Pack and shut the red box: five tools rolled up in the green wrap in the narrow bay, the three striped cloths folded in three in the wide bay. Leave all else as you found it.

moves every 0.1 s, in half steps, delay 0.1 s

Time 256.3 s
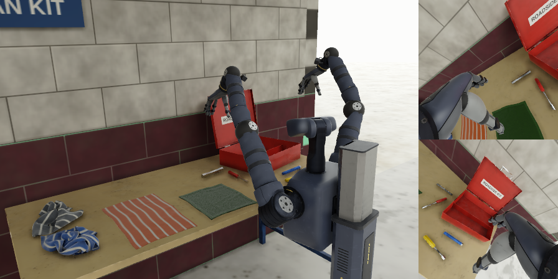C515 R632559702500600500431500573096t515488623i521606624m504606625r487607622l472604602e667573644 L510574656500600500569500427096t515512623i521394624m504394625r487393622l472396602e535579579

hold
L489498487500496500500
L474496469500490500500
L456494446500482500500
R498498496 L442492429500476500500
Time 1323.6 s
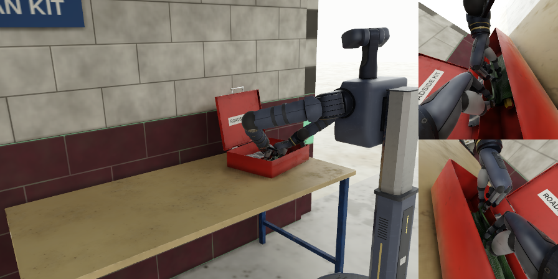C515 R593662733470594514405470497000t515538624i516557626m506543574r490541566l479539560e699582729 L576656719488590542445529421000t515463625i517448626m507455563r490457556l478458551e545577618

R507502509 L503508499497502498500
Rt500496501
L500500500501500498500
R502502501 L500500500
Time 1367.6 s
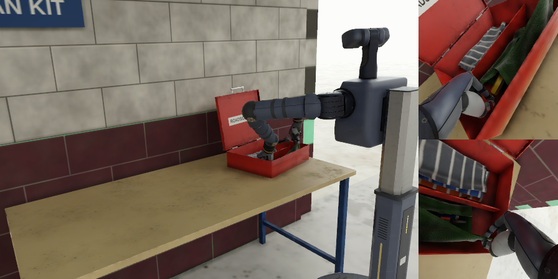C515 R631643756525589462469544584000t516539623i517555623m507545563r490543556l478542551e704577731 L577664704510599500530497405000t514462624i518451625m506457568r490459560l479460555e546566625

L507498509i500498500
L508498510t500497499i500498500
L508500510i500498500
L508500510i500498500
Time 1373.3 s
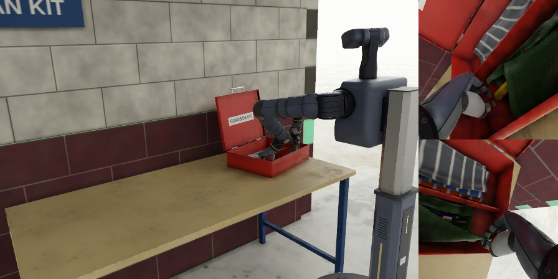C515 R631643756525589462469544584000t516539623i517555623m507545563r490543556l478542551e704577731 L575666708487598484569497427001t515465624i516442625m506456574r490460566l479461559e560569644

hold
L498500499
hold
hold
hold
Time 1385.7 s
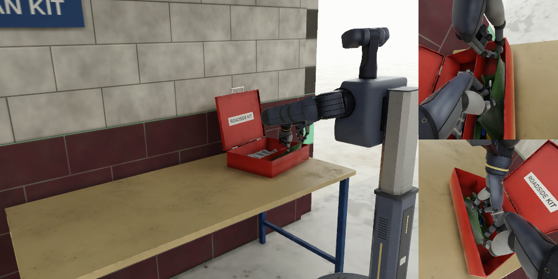C515 R635637749494600499400494496000t518540623i518555624m507545562r490543556l478542551e736578727 L611647734497598483483482403000t516462625i517448626m507455562r490457556l478459551e571579650

R503500495499492509500 L501486482520490498500
R503500495499494509500 L503486483518490497500
R503500495498494511500 L503486483518490497500
R505502496498494511500 L502486485520490498500
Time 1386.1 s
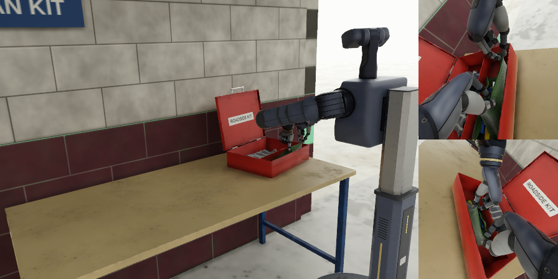C515 R636637748487599498401487491000t518540623i518556624m507545562r490543556l478542551e738579726 L612644731499600497490497401000t516462625i517448626m507455562r490457556l478459551e563580644

R505500496500494512500 L502484485520490498500
R504500493499494509500 L505488484517490499500
R502502492499496506500 L506494485516490500500e489516479
R501504491500500504500e508498498 L506496485516490500500
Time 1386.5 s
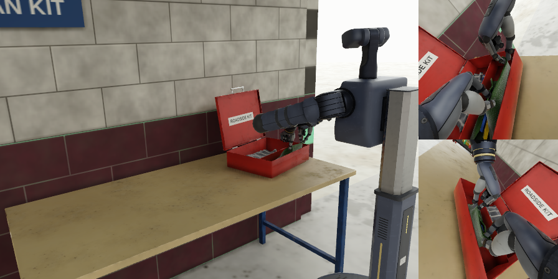C515 R636637746480598497403480487000t518540623i518556624m507545562r490543556l478542551e741581724 L613641728500599511498511401000t516462625i517448626m507455562r490457556l478459551e559584638

R501502491500500504500 L508498486516490500500
R502500492499500506500 L508496486516490500500
R503502490499500506500 L508498486515490502500
R502502489500500504500 L508496486515490502500
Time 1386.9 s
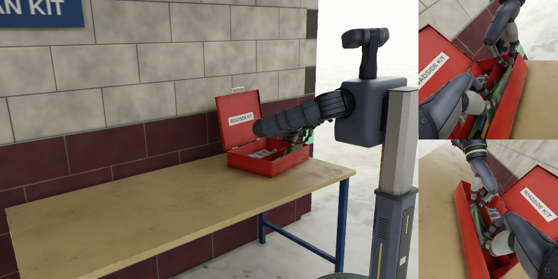C515 R636638745476597497404475487000t518540623i518556624m507545562r490543556l478542551e742582723 L614640725499597523505523403000t516462625i517448626m507455562r490457556l478459551e558589634

R502502489500500504500 L508496486516490500500
R502502492499500506500 L508498486516490500500
R502502492499500506500 L508498486515490502500
R501502494 L506498490512492503500
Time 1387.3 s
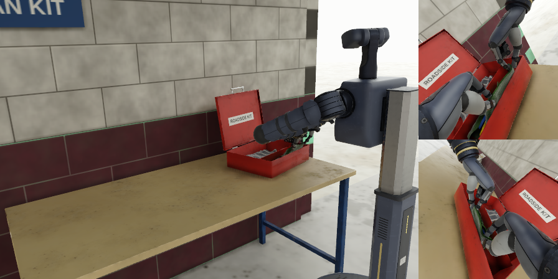C515 R637639743472596496405472488000t518540623i518556624m507545562r490543556l478542551e744583722 L616639723496594535512535407000t516462625i517448626m507455562r490457556l478459551e559595630

L503498495
hold
hold
R501498498
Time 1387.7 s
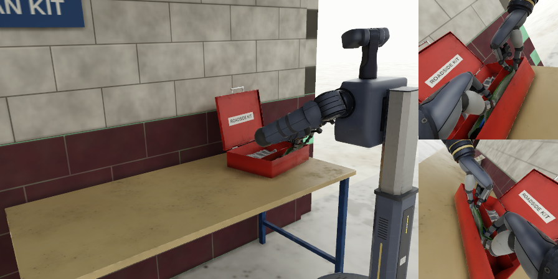C515 R637639742471596496405471488000t518540623i518556624m507545562r490543556l478542551e745583722 L616639722494592538514539409000t516462625i517448626m507455562r490457556l478459551e560598629

R501498498
hold
hold
hold
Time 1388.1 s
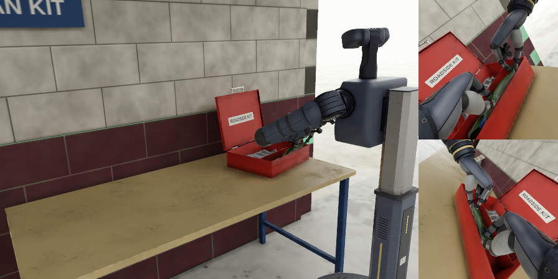C515 R637639742471596496405471488000t518540623i518556624m507545562r490543556l478542551e745583722 L616639722494592538514539409000t516462625i517448626m507455562r490457556l478459551e560598629

hold
hold
hold
hold
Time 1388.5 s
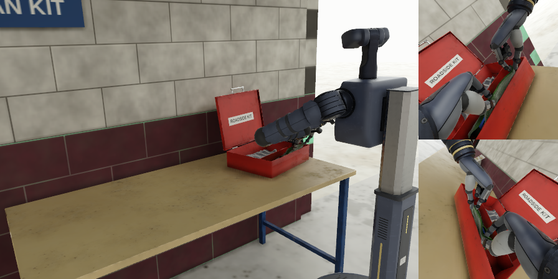C515 R637639742471596496405471488000t518540623i518556624m507545562r490543556l478542551e745583722 L616639722494592538514539409000t516462625i517448626m507455562r490457556l478459551e560598629

hold
hold
L501500498501486498500t501480493i503520492
L501502498501472498500t501484494i502517493e528518519
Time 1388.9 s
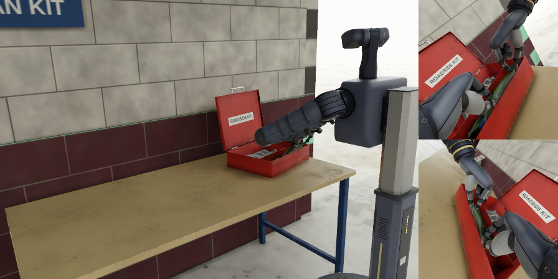C515 R637639742471596496405471488000t518540623i518556624m507545562r490543556l478542551e745583722 L616639722493592538516539409000t516462625i517448626m507455562r490457556l478459551e560598629

L503502499500466500500t501486495i502514495
L503502499499466502500t500486496i501512496
L503502499499466502500t499487496i499510496m500500501
L503500499500468500500t501488497r500500501l500500501
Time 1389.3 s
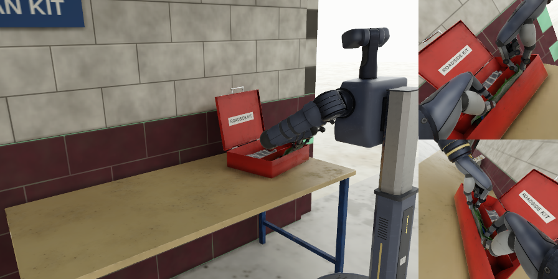C515 R637639742471596496405471488000t518540623i518556624m507545562r490543556l478542551e745583722 L616639722485592535538539416000t515464626i516448626m507455562r490457556l478459551e567602633

L500500500500468500500t501489497i502509497m500501502r500500502l501500502
L500500500499468502500m500501503r500501503e539510525
L500502500499480502500t501489497l501501502
L500500500i501508497m500500502r500501502
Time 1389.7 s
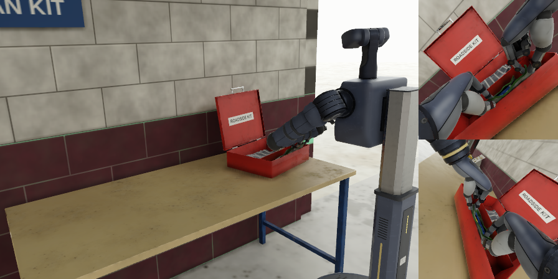C515 R637639742471596496405471488000t518540623i518556624m507545562r490543556l478542551e745583722 L616640722477592531556538426000t515464626i517448626m507456565r490458558l479459553e576606638

Lt500490497m500500502l500501502
hold
Lr500500501
Li501507498m500500501
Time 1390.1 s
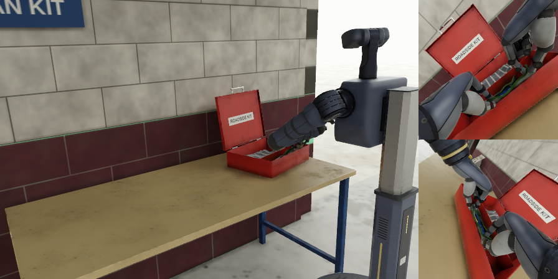C515 R637639742471596496405471488000t518540623i518556624m507545562r490543556l478542551e745583722 L616640722476592530556538427000t515465626i517449626m507456568r490459560l479460555e577606639

hold
hold
L498500496500498500500
L495500492
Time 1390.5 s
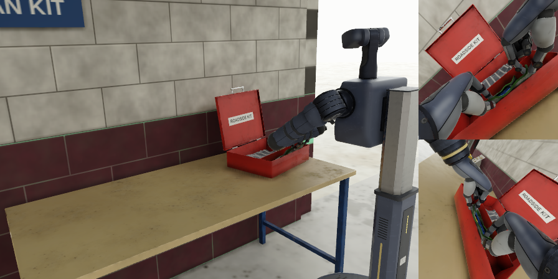C515 R637639742471596496405471488000t518540623i518556624m507545562r490543556l478542551e745583722 L616640722476592530556538427000t515464625i517448626m506456568r490459561l478460555e577606639

L493500491500498500500r500500501
L493498491500496500500
L493500491
L493500491500498500500m500500501
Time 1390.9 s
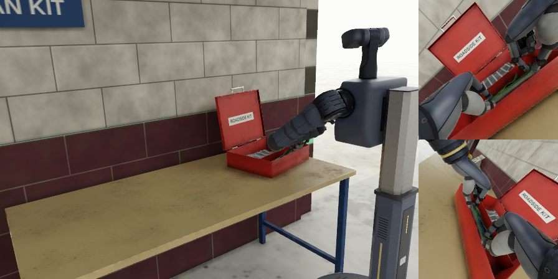C515 R637639742471596496405471488000t518540623i518556624m507545562r490543556l478542551e745583722 L614640720475592530558538428000t515464625i517448626m506456568r490459561l479460555e576606638

L493500491500496500500l500500501
L492500493
L492500493500498500500
L492500490500496500500
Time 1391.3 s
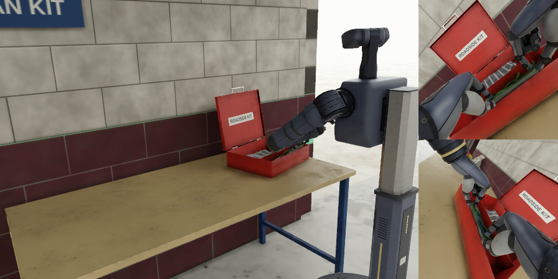C515 R637639742471596496405471487000t518540623i518556625m507545562r490543556l478542551e745583722 L613640719475592529559539429000t515464625i517448626m506456569r490459562l478460556e576607637

L490502489
L490502489500496500500
L490500489
R500498500500500500500 L500500500500500500500
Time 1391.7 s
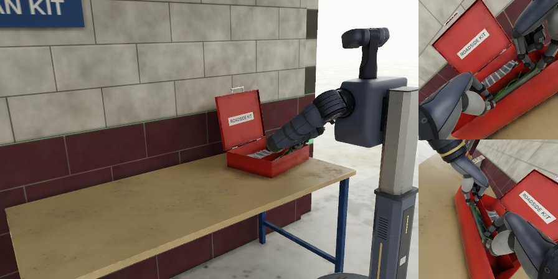C515 R636639741471596495405471487000t517542622i518557625m507545562r490543556l478542551e745583722 L612640717475592529561539431000t515464626i517448626m506456569r490459562l478460556e575607636

Ri501483493
L501500503499500502500
L498500499
hold
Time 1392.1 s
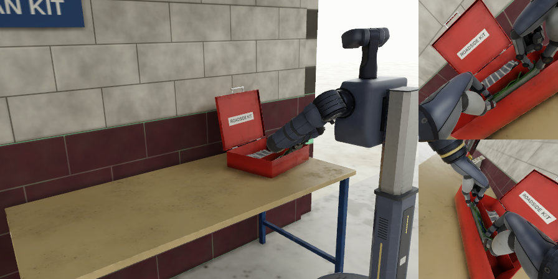C515 R636639741471596495405471487000t516543622i516557625m507545562r490543556l478542551e745583722 L612640718475592529561539431000t516465626i517448626m506456569r490459562l478460556e575608636

R502500501
hold
hold
hold
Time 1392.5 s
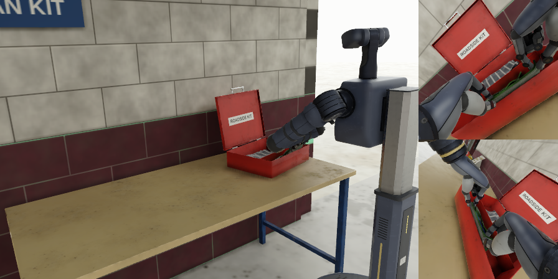C515 R636639741471596495405471487000t516543622i516557625m507545562r490543556l478542551e745583722 L612640717475592529561539431000t516465626i517448626m506456569r490459562l478460556e575608636

Lt499491498i500507498
L498500499
Lt500492498i501506498m500501501r500501501l501500501
Lt500492498
Lm500500502
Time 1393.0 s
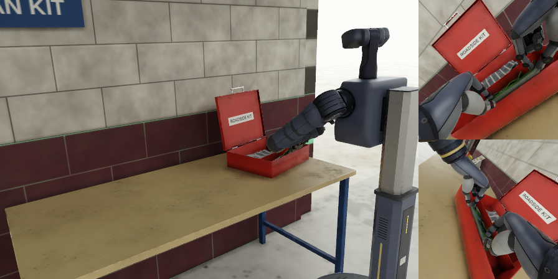C515 R636639741471596495405471487000t516543622i516557625m507545562r490543556l478542551e745583722 L612640718475592529561539431000t516464626i517448626m506456570r490459562l479460556e575608636

Lr500500501
hold
Lt499492498l500501501
L496500495500498500500
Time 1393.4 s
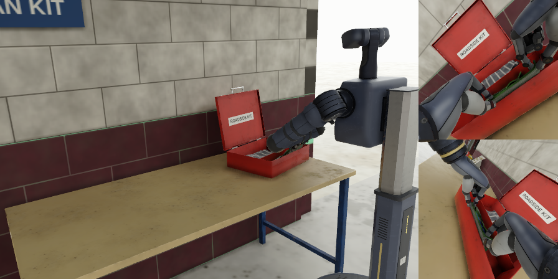C515 R636639741471596495405471487000t516543622i516557625m507545562r490543556l478542551e745583722 L612640718475592529561539431000t516465626i517448626m506456571r491460563l479460557e575608636

L493500491
L490500489
L490502489499498502500r499500501
L488502488t499492498m500500501
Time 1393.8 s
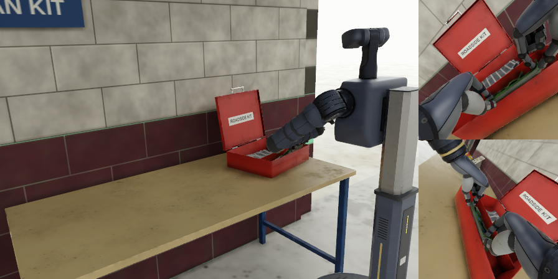C515 R636639741471596495405470487000t516543622i516557625m507545562r490543556l478542551e745583722 L611640716475592529562539432000t516464626i517449625m506456571r490460563l479461558e575608635

L490500489
R500500500500500500500 L500500500500500500500
hold
hold
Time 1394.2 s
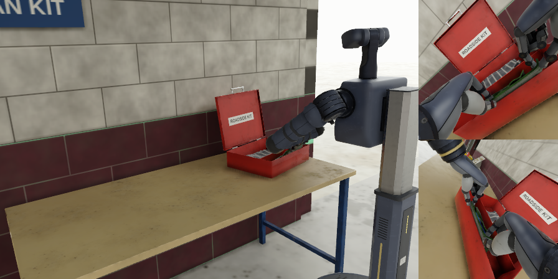C515 R635639741471595495405470487000t516543622i516557625m507545562r490543556l478542551e744583722 L611640716475592529562539432000t517465626i517449625m506456572r490460564l479461558e574608635

hold
R502498501
hold
hold
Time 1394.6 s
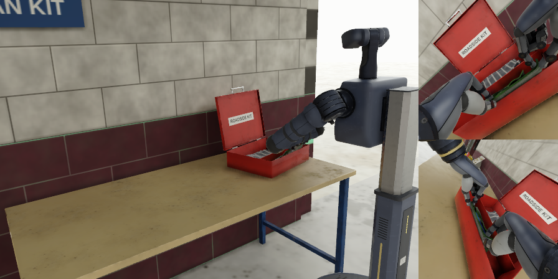C515 R636639741471595495405470487000t516543622i516557625m507545562r490543556l478542551e744583722 L611640716475592529562539432000t517465626i517449625m506456572r490460564l479461558e574608635

L498500499
hold
hold
hold
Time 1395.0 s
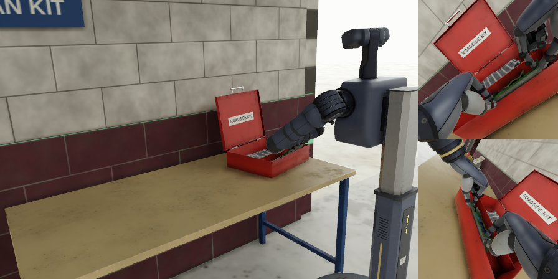C515 R636639741471595495405470487000t516543622i516557625m507545562r490543556l478542551e744583722 L611640716475592529562539432000t517465626i517449625m506456572r490460564l479461558e574608635

hold
hold
hold
R503500502500502500500 L503502502504506505500t498490497i500506498
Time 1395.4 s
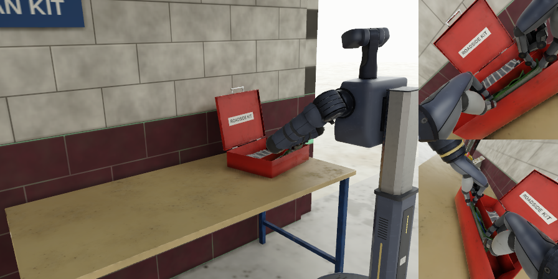C515 R636639741471595495405470487000t516543622i516557625m507545562r490543556l478542551e744583722 L611640716475592529562539432000t517465626i517449625m506456572r490460564l479461558e574608635

R504500500 L507502504508512510500t499485496i502511496m500500499r500500499
R505502499500504500500 L509502505508514510500t500478493i503518493m500500497r500500497l500499498
R504502500 L509502505509516508500t500475490i504522490l501499497
R504502500500502500500 L510500506512516507500t500475490m500500497r500500497
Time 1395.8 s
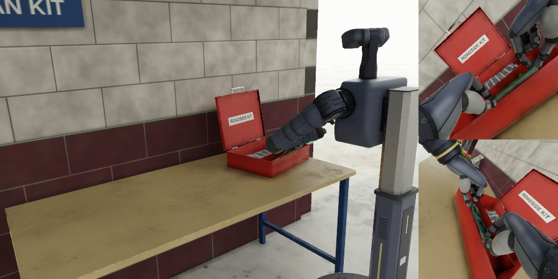C515 R636639741471595495405470489000t516542622i516557625m507545562r490543556l478542551e745583722 L612640717472589536554546429000t517464626i517449625m506456570r490460562l478460556e574608634

R503500499500504500500 L511502504511514509500m500500497r500499497l501499498
R504500498 L510502506511514509500m500500497l500500498
R504500498500502500500 L509502505510514506500m500500497r500499497l500500498
R503502499500502500500 L505500503507510504500m500500497l500500498
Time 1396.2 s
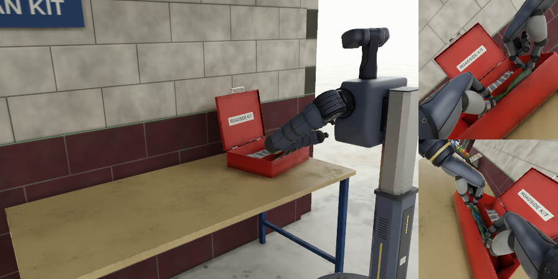C515 R637639741471595496405470491000t516542622i516557625m507545562r490543556l478542551e746583721 L614640719471584546543555428000t517463626i517449626m506456567r490459559l479460554e572608633

R501500498 L503500499m500500497r500499498l500499498
Lm500499498
Lr500499499l500499499
R500500500i503484494 Lm500499499r500499499
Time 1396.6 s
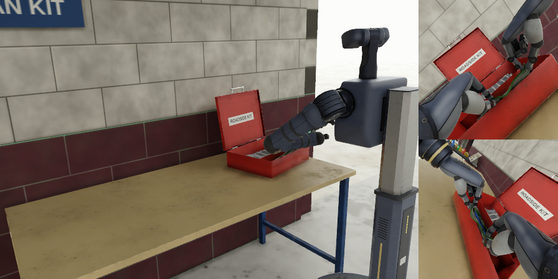C515 R637639741471595496405470492000t516542622i516557625m507545562r490543556l478542551e747583721 L615640719472582549540557428000t517463626i517449626m506455563r490458557l478459551e571608632

Rt501506497i502490496m500500502r500499502l500499501 L500500500
R500500500t500494500i500501499m500499507r500497506l501498505
Rt499486502i499509501m500497508r500498506l500499505
Rt499485502i499510501m499500508l501499507
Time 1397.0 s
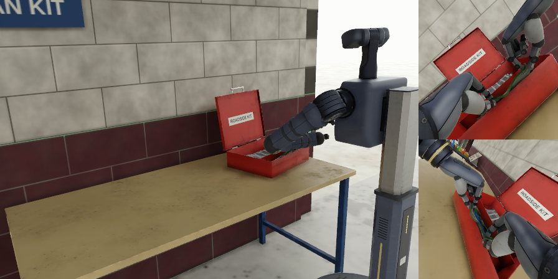C515 R637639741471595496405470492000t516539622i516558624m507543567r490541560l478540554e747583721 L615640719472582549540557428000t517463626i517449626m506455563r490457556l478458551e571608632

Rt499490502m499501505r500500502
Rm500501503r500500502l501499503
Rt500499500r500500502
R500498500t500501500m500500501r500500502
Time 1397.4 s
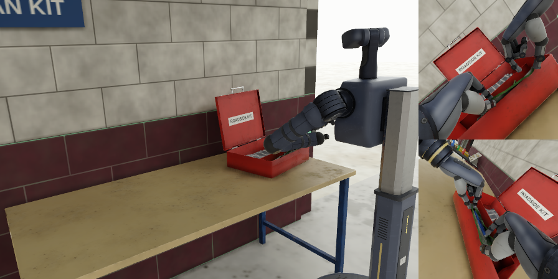C515 R637639741471595496405470492014t515526625i515567625m506544574r490541563l479539559e747583721 L615640719472582549540557428000t517463626i517449626m506455563r490457556l478458551e571608632

R503492502r500500502
R506486506
R509478508
R510474511
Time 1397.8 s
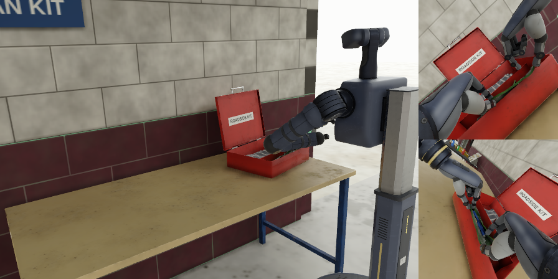C515 R638637742471595496405470492013t515527625i515567625m506544574r490541565l479539560e747582721 L615640719472582549540557428000t517463626i517449626m506455563r490457556l478458551e571608632

R503476514497496493500
R494478518493492489500
R484480523489490484500
R480484525484488479500
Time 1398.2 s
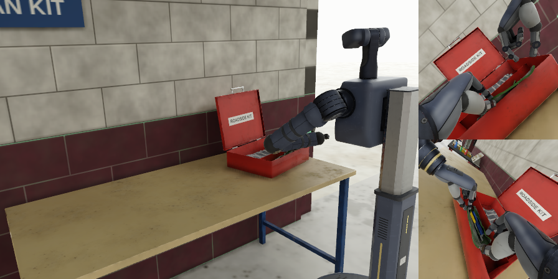C515 R639632745476597492404475489013t515527625i515567625m506544574r490541566l479539560e746580722 L615640719472582549540557428000t517463626i517449626m506455563r490457556l478458551e571608632

R481486521484488479500
R484488519487490483500
R487492513491492488500
R492494509493494491500
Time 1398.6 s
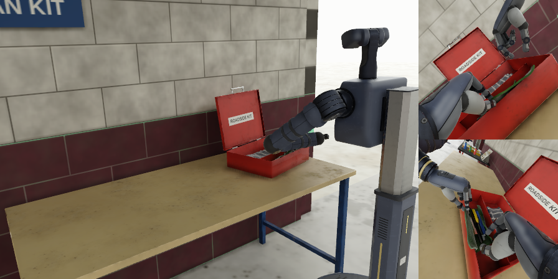C515 R635630749491597480402487483013t515527625i515567625m506544574r490541566l479539560e733579727 L615640719472582549540557428000t517463626i517449626m506455563r490457556l478458551e571608632

R495496504
R499498502
R500500500501500498500
hold
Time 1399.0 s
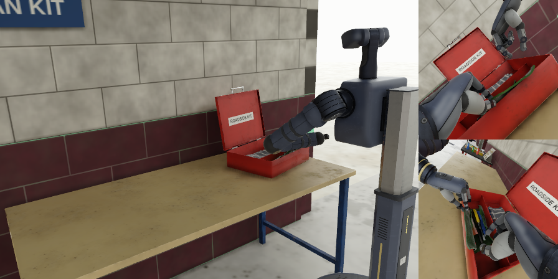C515 R635629750494597478402490482013t515527625i515567625m506544574r490541566l479539560e728579729 L615640719472582549540557428000t517463626i517449626m506455563r490457556l478458551e571608632

hold
hold
hold
hold
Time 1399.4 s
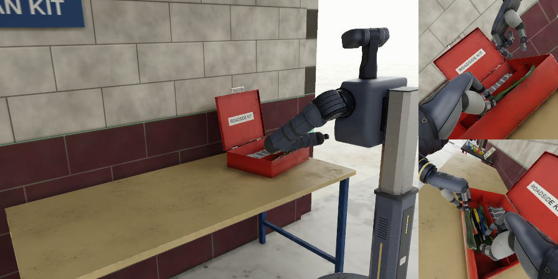C515 R635629750494597478402490482013t515527625i515567625m506544574r490541566l479539560e728579729 L615640719472582549540557428000t517463626i517449626m506455563r490457556l478458551e571608632

hold
R489502498499500497500t501502500 L500500500500506500500
R476504497500502493500t500506499i500495499m500500499r500500499l500500499 L500500500500514500500e480486495
R463506496499502490500t500501500i499498500m499500500r500500501l500501500e460490509 L499500502500520500500
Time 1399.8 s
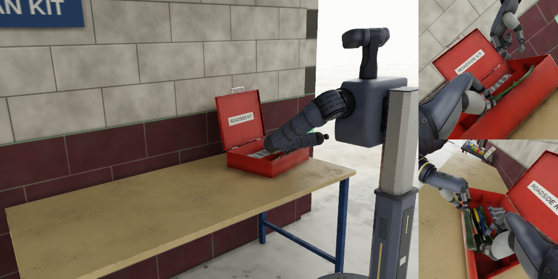C515 R633629750496597477402492482012t515529625i515567625m506544574r490541566l479539560e727579729 L615640719473582550538557427000t517463626i517449626m506455563r490457556l478458551e571607632

R456506495500502488500t500499500m500500501l500500501 L497500501503524499500
R455506497499504486500m500500501l500500501 L499498502503526499500
R456506495499504486500 L500500500502526501500
R456506495501504487500t500499500l500500499 L501500503502526501500
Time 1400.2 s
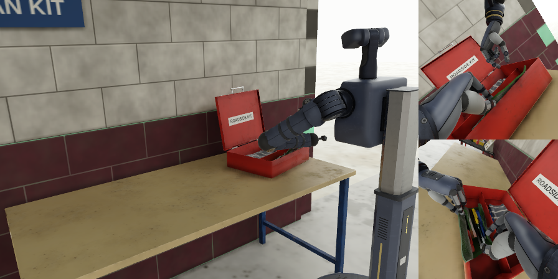C515 R624631749505597476401501484010t515529624i515565625m506543575r490541566l479539560e717577731 L615640720483582555524557422000t517463626i517449626m506455562r490457556l478458551e564603629

R456508495499504486500 L499500502501526498500
R460514493498506487500 L499500502501526498500e473474486
R466520487499506490500 L499500502502526501500
R474526482499508490500 L501500503502526501500
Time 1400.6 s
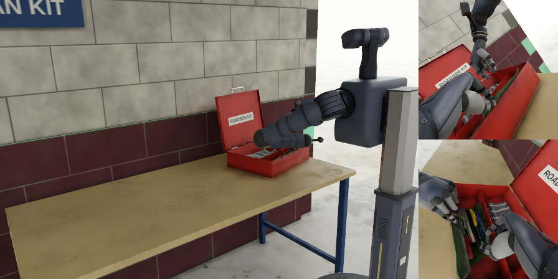C515 R616633748513596475401511488011t515528624i515565625m506543575r490541566l478539559e704576731 L615641721494581558508558419000t517463626i517449626m506455562r490457556l478458551e558599625

R478528478497510489500 L501498503501526498500
R480530479497512489500 L501500503501526498500
R477530480499512490500 L498500503502524501500
R479528481499510490500 L498500503502522501500e486482492
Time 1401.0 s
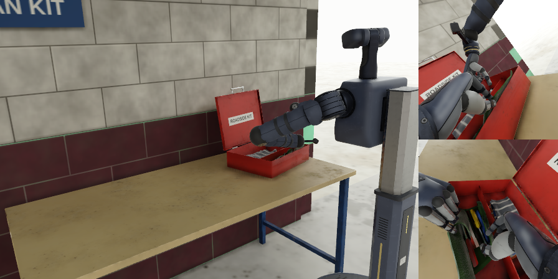C515 R611640743519594472402519495011t515528624i515565625m506543575r490541566l478539559e698578730 L616641721505581559493559420000t517463626i517449626m506455562r490457556l478458551e554595622

R482524483498508492500 L499500502503520499500
R488518488499506495500 L502498501501516498500
R492512490500504496500 L502498501500510500500
L499498502500506500500
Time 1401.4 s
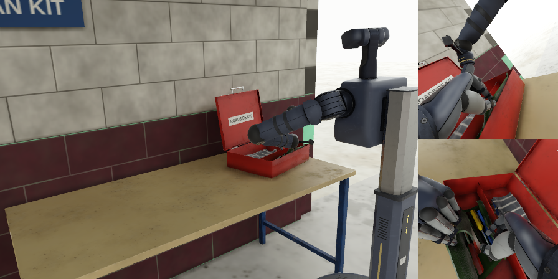C515 R608644740523592470403524500011t515528624i515565625m506543575r490541566l478539559e693580728 L616640722513580559482560422000t517463626i517449626m506455562r490457556l478458551e552592620

L500500500
hold
hold
hold
